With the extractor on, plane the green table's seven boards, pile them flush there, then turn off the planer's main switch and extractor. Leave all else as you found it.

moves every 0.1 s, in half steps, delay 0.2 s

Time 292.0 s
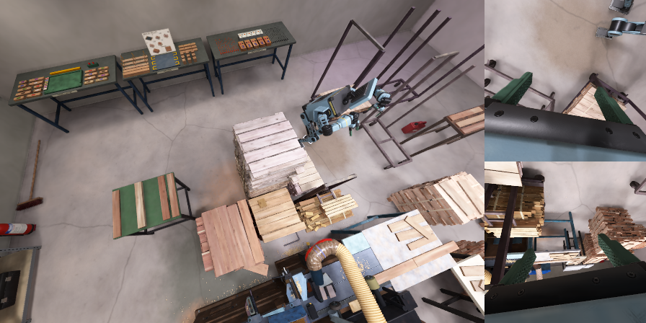C567 R820886503539579452577501564110e736864496 L916912594500600500437500578110e931887663

B560540498
B561540498
B561540498
B562540498
B561540498
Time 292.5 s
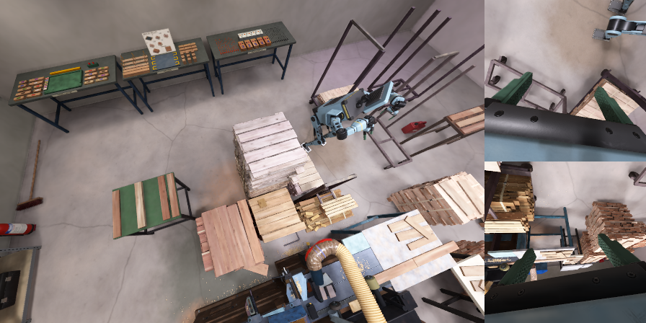C567 R856886491539579451578501563110e772864484 L953912581500600500437500578110e969887650

B559539498
B558538498
B557537498
B556536498
B554535498
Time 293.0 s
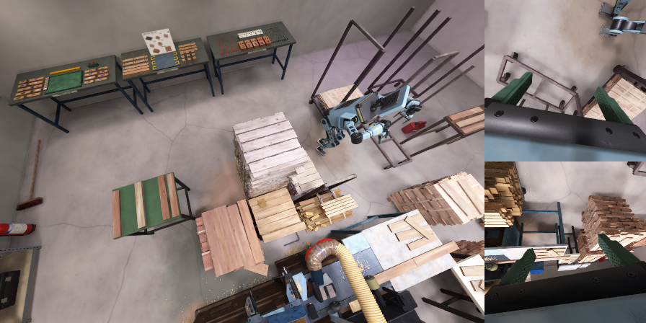C567 R892886478538578451578501562110e807864472 L989912568500600500438500579110e999887637

B551534498
B549532498
B546530498
B543528499
B540526499
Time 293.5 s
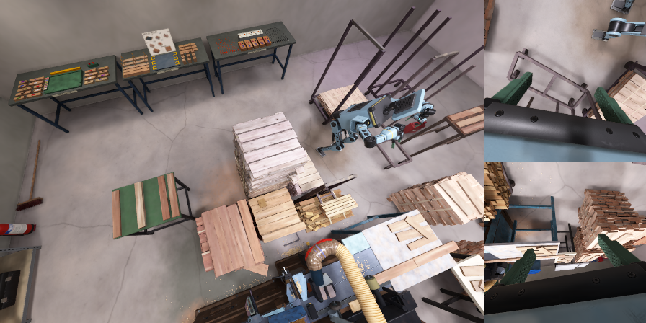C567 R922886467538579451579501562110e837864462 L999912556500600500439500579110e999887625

B537524499
B534522499
B530520499
B526517499
B521514499
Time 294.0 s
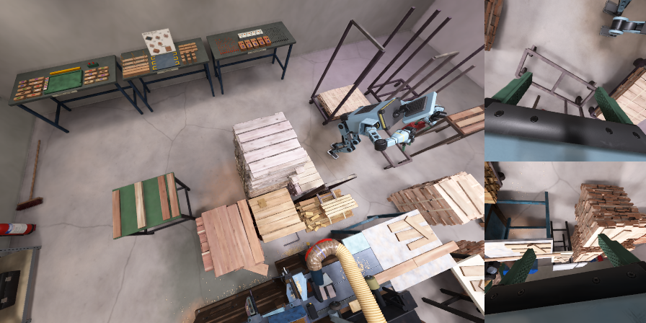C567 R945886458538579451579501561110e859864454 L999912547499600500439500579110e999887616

B517512499
B514509499
B510506500
B505503500
hold
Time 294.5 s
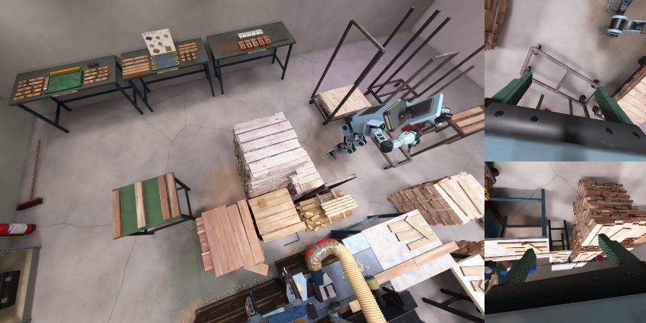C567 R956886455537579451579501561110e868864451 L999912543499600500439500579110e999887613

hold
hold
hold
hold
hold
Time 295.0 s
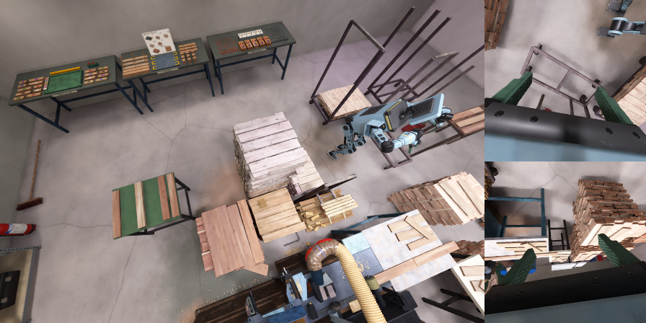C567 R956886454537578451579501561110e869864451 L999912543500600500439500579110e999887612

hold
hold
hold
hold
hold
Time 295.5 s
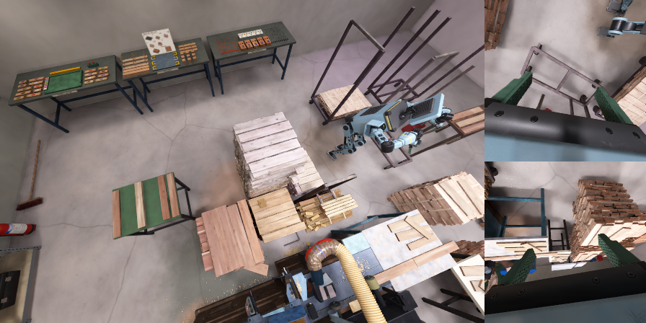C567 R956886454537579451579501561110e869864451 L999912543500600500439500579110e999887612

B501500499
B505499497
B511497494
B517495492
B523494489
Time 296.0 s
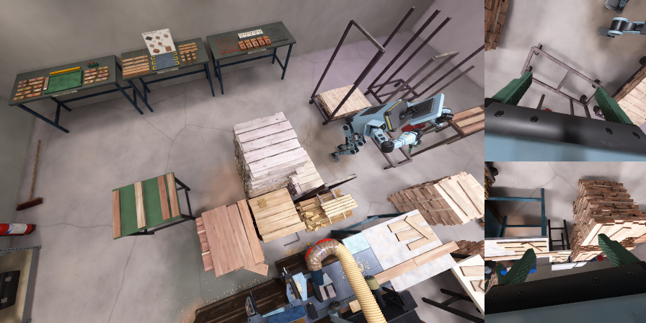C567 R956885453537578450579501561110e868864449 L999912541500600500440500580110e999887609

B528493486
B533492483
B538490480
B543489478
B547488476
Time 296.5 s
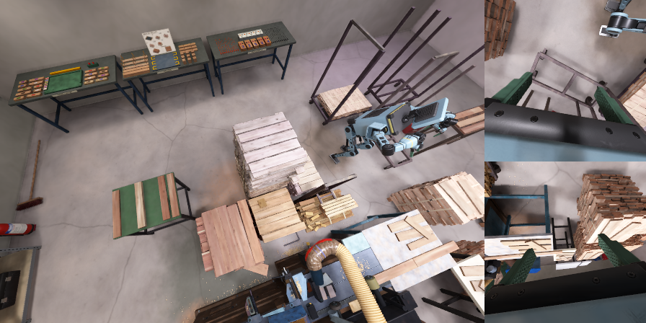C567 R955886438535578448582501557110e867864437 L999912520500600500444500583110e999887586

B551486474
B555485471
B558484470
B561483468
B564483467
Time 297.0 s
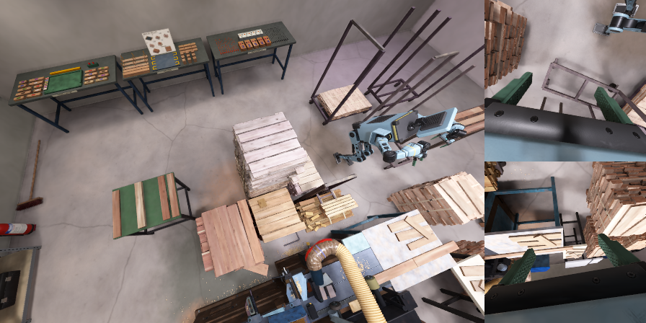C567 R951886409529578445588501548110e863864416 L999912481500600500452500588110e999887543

B566482466
B568481465
B570481464
B571481463
B572480462
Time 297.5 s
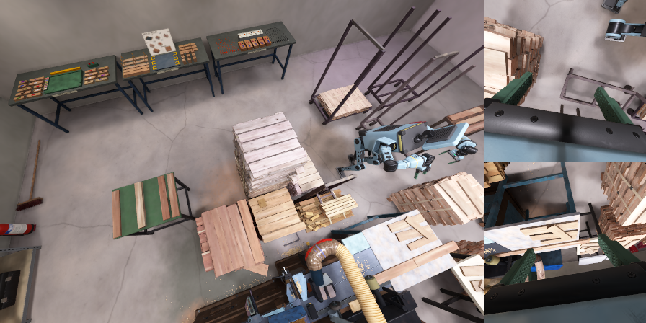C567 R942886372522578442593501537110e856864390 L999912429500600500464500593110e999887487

B572480462
B572480463
B571480463
B570480464
B569481465
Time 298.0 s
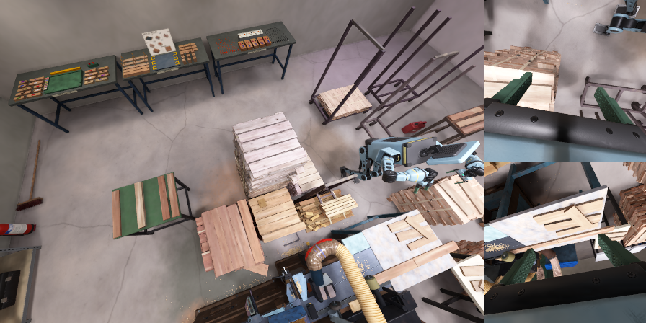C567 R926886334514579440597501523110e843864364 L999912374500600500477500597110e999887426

B566482466
B564483467
B562483468
B558484470
B554485471
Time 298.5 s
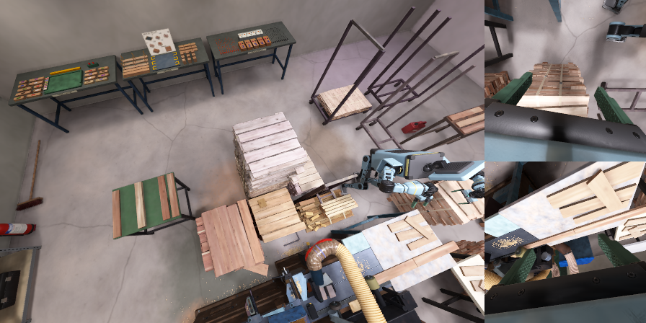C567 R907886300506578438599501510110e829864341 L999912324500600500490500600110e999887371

B551487473
B547488476
B542489479
B537490481
B532492483
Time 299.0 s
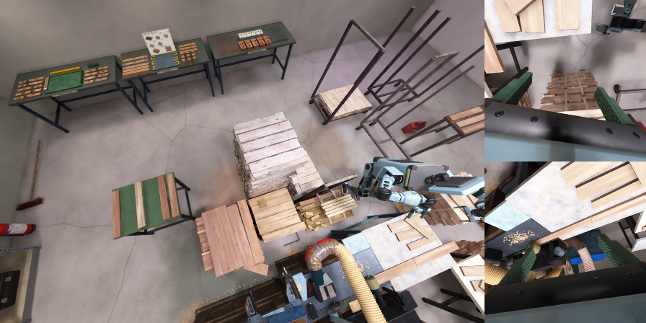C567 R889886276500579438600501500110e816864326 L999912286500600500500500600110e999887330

B528493485
B523494488
B517496492
B511498495
B506499497
